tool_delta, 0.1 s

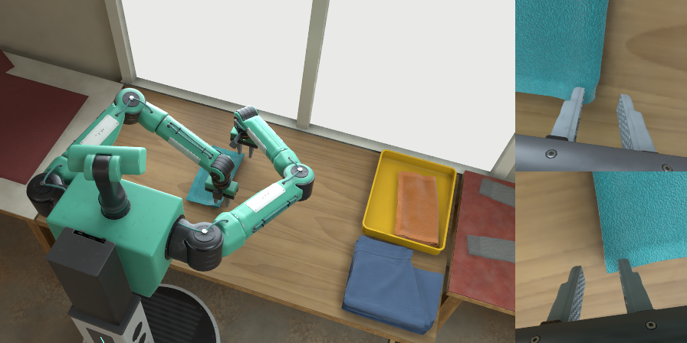R 6 1738 1362, -1 100 -1, -94 0 34, 35. L -78 1736 1128, -1 100 0, 94 1 -35, 35. Base. Camera 1780, 3 81 59, 100 -3 0

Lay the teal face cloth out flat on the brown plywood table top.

R498496475500500500500 L497503476 B500500500
